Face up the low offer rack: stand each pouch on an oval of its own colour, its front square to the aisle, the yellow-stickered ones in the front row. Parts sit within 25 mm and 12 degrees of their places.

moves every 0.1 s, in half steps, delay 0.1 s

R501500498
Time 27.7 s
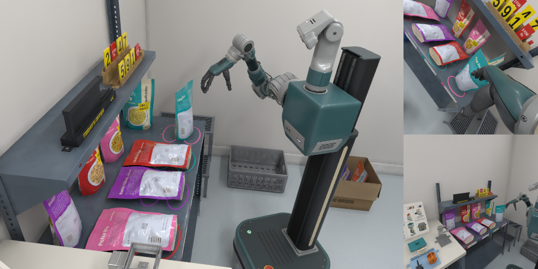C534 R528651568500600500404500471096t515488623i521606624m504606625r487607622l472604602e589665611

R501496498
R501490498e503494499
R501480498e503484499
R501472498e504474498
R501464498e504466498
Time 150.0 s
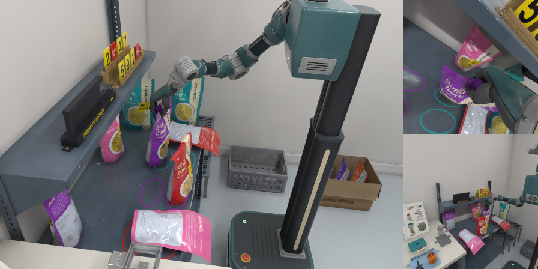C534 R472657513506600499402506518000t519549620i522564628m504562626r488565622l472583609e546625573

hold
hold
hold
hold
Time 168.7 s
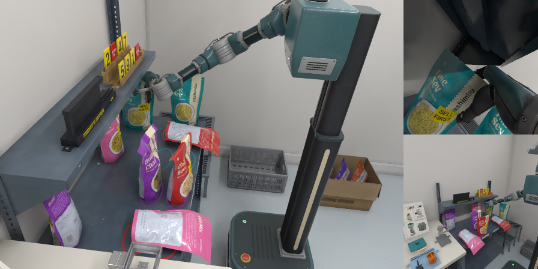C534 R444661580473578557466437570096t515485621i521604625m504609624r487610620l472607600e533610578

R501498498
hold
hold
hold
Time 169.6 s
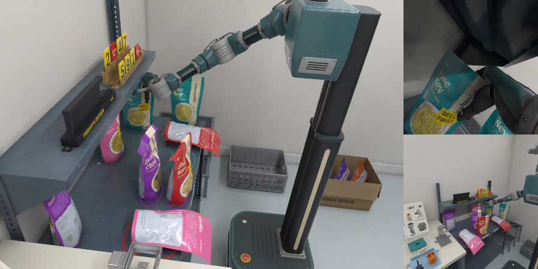C534 R441662580472579555465438570094t515490623i521596627m504601625r487603622l472602604e532609577

R478520505487496494500m500497500r500496500l500496502
R484526507487496494500
R490526505487498494500t500506501i500505499r500497500l500499500
R493520503489498495500t500517501i500499500m500496500
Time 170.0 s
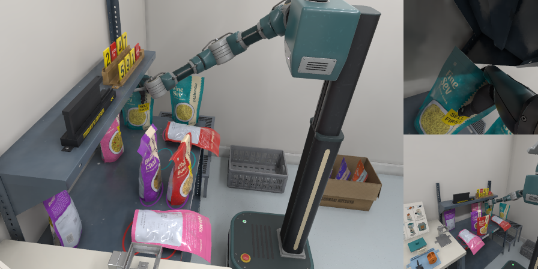C534 R437667581474584548461446575084t515497625i521595627m504597625r487597621l472596606e531609574

R500510500t501527500i500493501m500493500r500498500
R503504499t501522499i500492501m500493500r500498500l500501500
R503500499500500500500t501510499i500497499m500495500r500496500l499500500
Rt501505498i500496497m500491500r500491500l500495502
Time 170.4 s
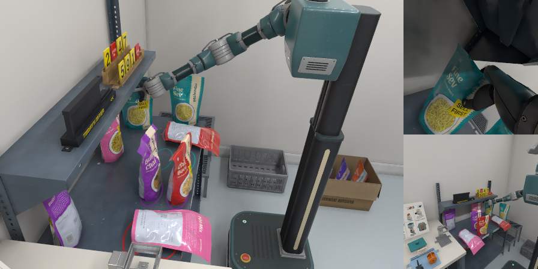C534 R436669582475586544459450576053t515520625i520586629m504590625r488595621l473594607e530609574

Rt500501499i500498497r500488500l500490502
Rt500498499i501500497r500490500l500491501
Rt500499500i501500499m500496500r500492500l500492500
R503496499m500496500r500494500l500495500
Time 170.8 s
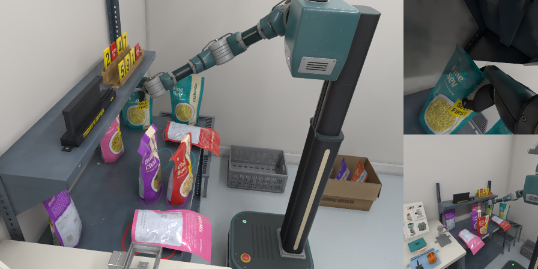C534 R436669582476587544459450576050t515518624i521584626m504582625r488582621l473583609e530609574

Rt500499500
R503496499m500498500r500497500l500497500
Ri500499499r500497500
Rm500499500r500498500
Rl500499500
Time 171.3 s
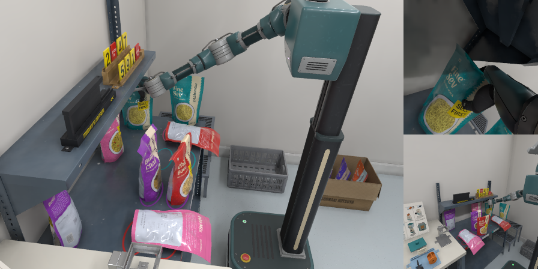C534 R436669582476586544459450576049t515516624i521583626m504578625r488577621l473578609e530609574

Rt500515500i500489500m500491501r500490500l500505500
Rt500524499i502493502m500492502
Rt502528495i501493501m500491501
Rt504530492i501493501m500489499
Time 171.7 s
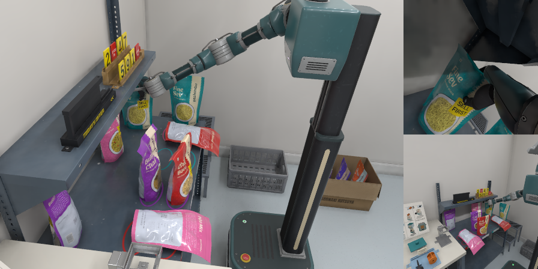C534 R436669582476586544459450576031t515528625i522577627m504572627r488567622l473582609e530609574

Rt504526492i500493501m500489498
Rt503519493i500493501m500491498
Ri499491500
Ri499489499
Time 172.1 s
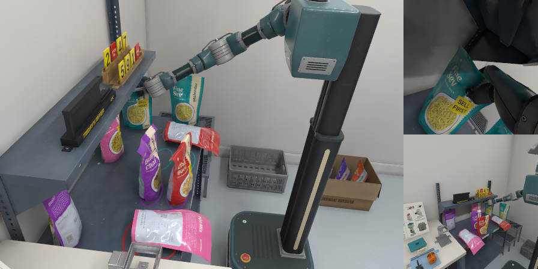C534 R436669582476587544459450576009t517546622i523574628m504566627r488566621l473582609e530609574

Ri499488499
Ri499488498
Ri499487498
Ri499487497
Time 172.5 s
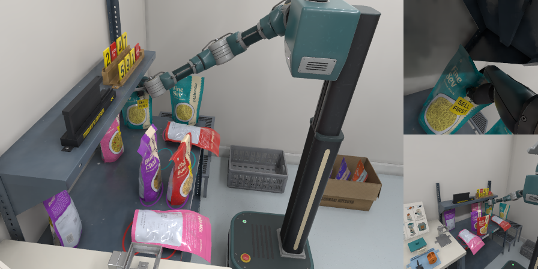C534 R436669582476586544459450576003t517547621i522567628m504564627r488566621l473582609e530609574

hold
hold
R505494496501494498500
R509490496499486497500
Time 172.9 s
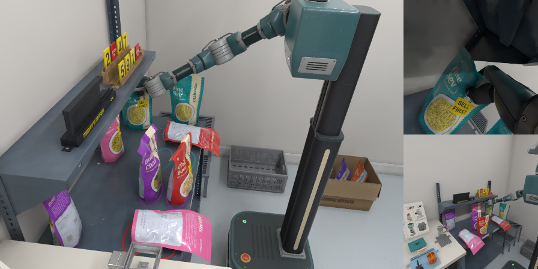C534 R436669582476586544459450576001t518547621i522564628m504563627r488566621l473582609e530609574

R517484496499478497500e521490557
R521482496498470499500e529486572
R524480491497464498500
R526480488493460496500
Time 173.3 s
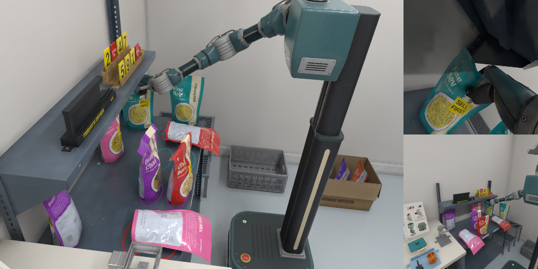C534 R439667581470587539446451569001t519547621i522564628m504562626r488566621l473582609e535608584

R525480482493458493500
R525482478492454490500
R525486475492452490500
R525486475492452490500e532462555
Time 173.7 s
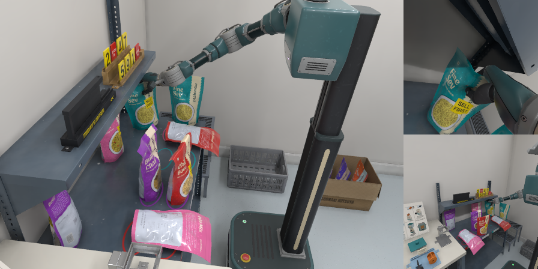C534 R444664577466591525425458551001t519547621i522564628m504563627r488566621l473583609e543604598

R523486474493452489500
R522484476494452487500
R521486473493452484500
R522486471494452482500
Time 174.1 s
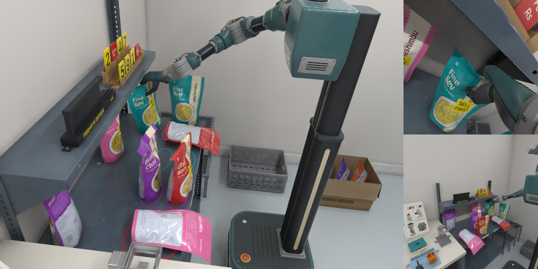C534 R449663572468594510409467525002t518547621i522564628m504563627r488566621l473583609e549597608

R522486469496454483500
R521488470498456485500
R516488474499464486500t501511495
R512490481500472488500e485460505
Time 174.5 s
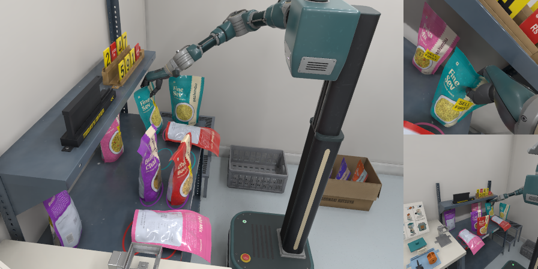C534 R453662566479598499402479495002t518547621i522564628m504564627r488566621l473583609e551589613

R507492488
R505494496499494497500
hold
hold
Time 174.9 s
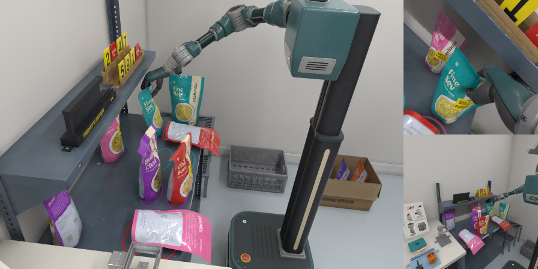C534 R455661564483599498402483486002t518547621i522564628m504564627r488566621l473583609e549584614

hold
hold
hold
hold
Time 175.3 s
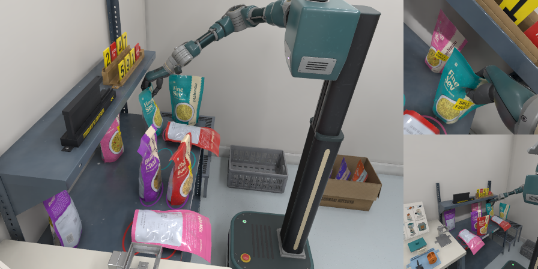C534 R455661564483599498402483486002t518547621i522564628m504564627r488566621l473583609e549584614

hold
hold
hold
hold
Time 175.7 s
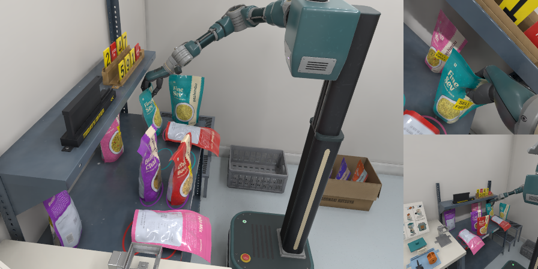C534 R455661564483599498402483486002t518547621i522564628m504564627r488566621l473583609e549584614

hold
hold
hold
hold
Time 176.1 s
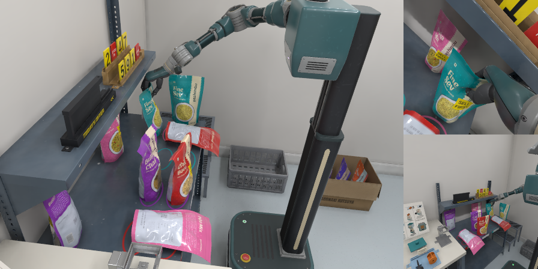C534 R455661564483599498402483486001t518547621i522564628m504563627r488566621l473583609e549584614

hold
hold
hold
hold
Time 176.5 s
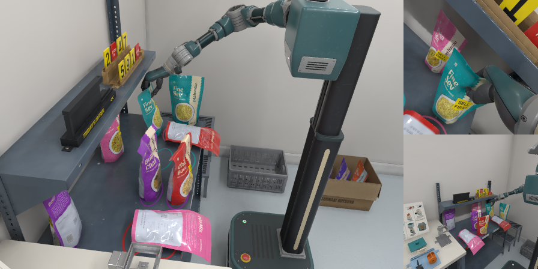C534 R455661564483599498402483486001t519548621i522564628m504563627r488566621l473583609e549584614

hold
hold
hold
hold
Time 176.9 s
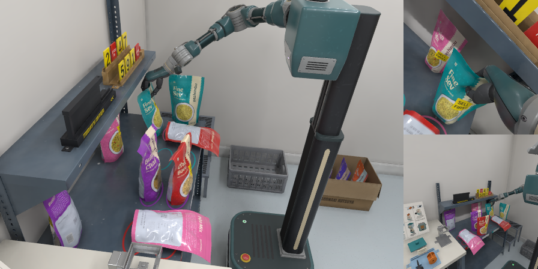C534 R455661564483599498402483486000t519548621i522564628m503563627r488566621l473583609e549584614

hold
hold
hold
hold
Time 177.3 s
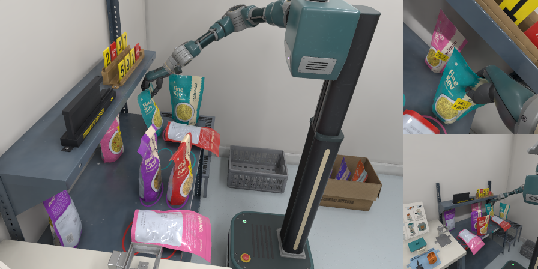C534 R455661564483599498402483486000t519548621i522564628m503563627r488566621l473583609e549584614

hold
hold
hold
hold
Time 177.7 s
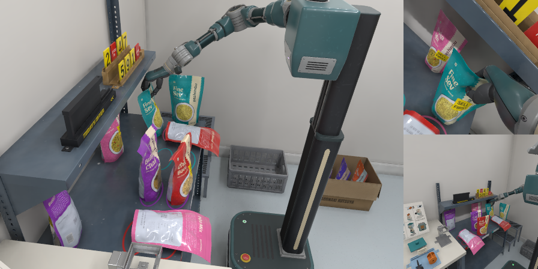C534 R455661564483599498402483486000t519548621i522564628m504563626r488566621l473583609e549584614

hold
hold
hold
hold
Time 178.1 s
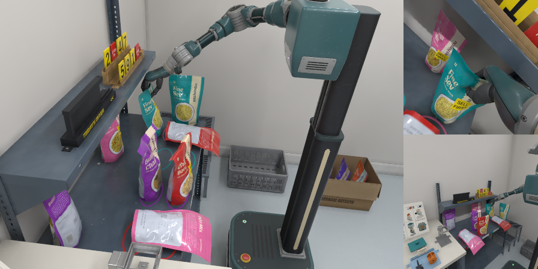C534 R455661564483599498402483486000t519548621i522565628m504563626r488566621l473583609e549584614

hold
hold
hold
hold
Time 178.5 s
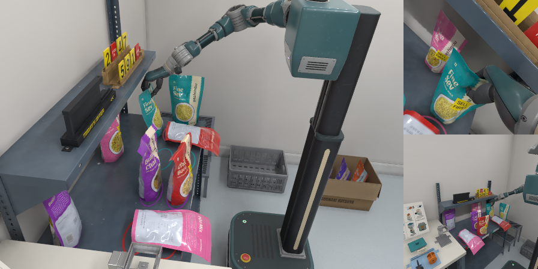C534 R455661564483599498402483486000t519548621i522564628m504563626r488566621l473583609e549584614

hold
hold
hold
hold
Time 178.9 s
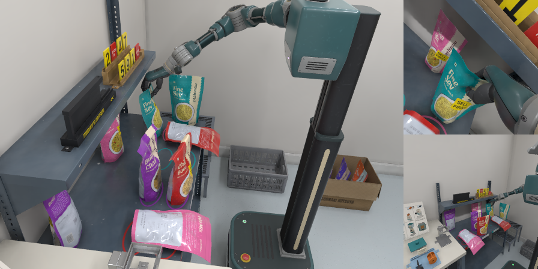C534 R455661564483599498402483486000t519548621i522565628m504562626r488566621l473583609e549584614

hold
R501496479
R498496461
R498496435
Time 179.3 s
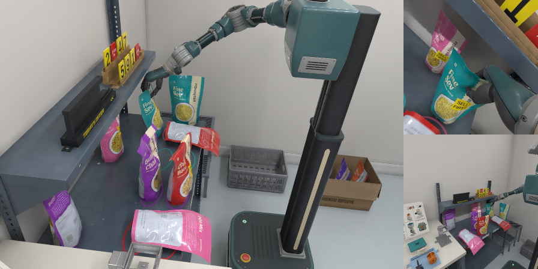C534 R454661562483599498402483486000t519548621i522565628m504562626r488566621l473583609e549584613

R497494421500502500500
R497494409e462520463
R496492406e460518459
R501490407500502500500e461516457
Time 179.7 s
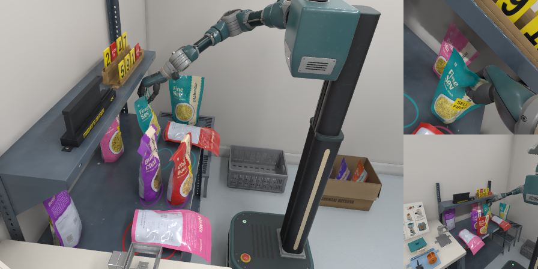C534 R453661547483599498402483487000t519548621i522564628m504562626r488566621l473583609e543588608

R504482409e464512459
R516476416499502497500
R526468422501500494500
R541462434502500492500
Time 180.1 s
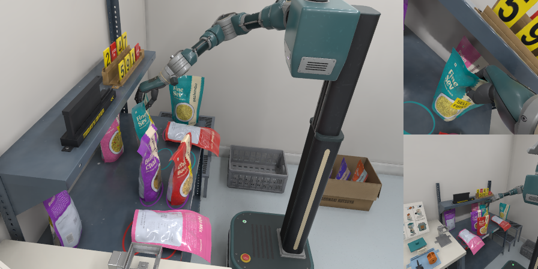C534 R455657530484599498402484488000t519548621i522565628m504562626r488566621l473583609e536591600

R551460444501500491500
R567466459501502491500
R577472470501502491500e500488507
R586482478502502492500
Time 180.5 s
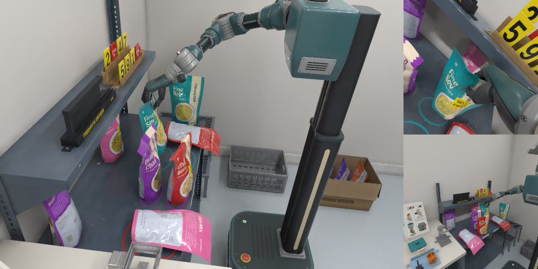C534 R466651520490599499401490489000t519548621i522565628m504562626r488566621l473583609e533590597

R589490482501500494500
R592502484500500496500
R588508483500500496500
R579516485e514518504
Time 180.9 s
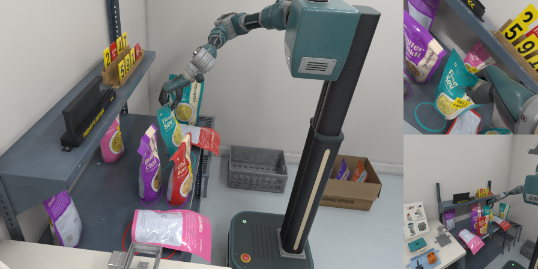C534 R484650517493600499401493489000t519548621i522565628m504562626r488566621l473583609e536591600

R568518485e510516499
R551516489e509514501
R537512490e507512500
R520506494
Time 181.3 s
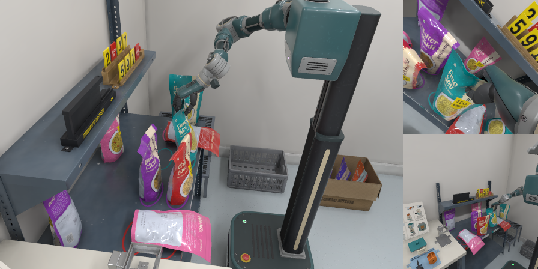C534 R496653515494600499401494489000t519548621i522564628m504562626r488566621l473583609e538595600

hold
hold
hold
hold
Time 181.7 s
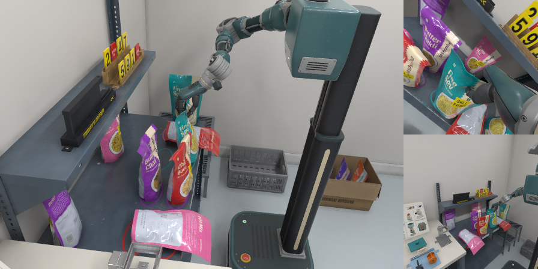C534 R497654514495600499401495489000t519548621i522563628m504562626r488566621l473583609e539596600

hold
hold
hold
hold
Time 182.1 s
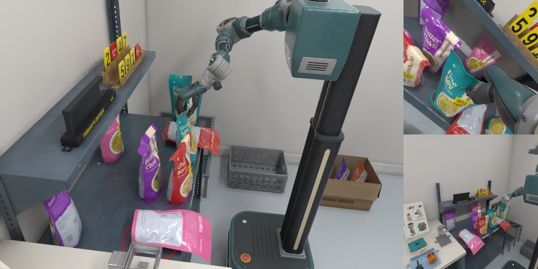C534 R497654514495600499401495489000t518547621i522563627m504562626r488566621l473583609e539596600

hold
hold
hold
hold
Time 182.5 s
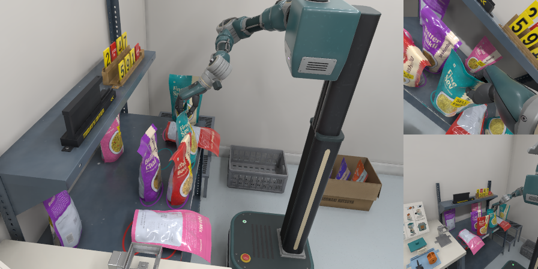C534 R497654514495600499401495489000t518547621i522563627m504562626r488566621l473583609e539596600

hold
hold
hold
hold
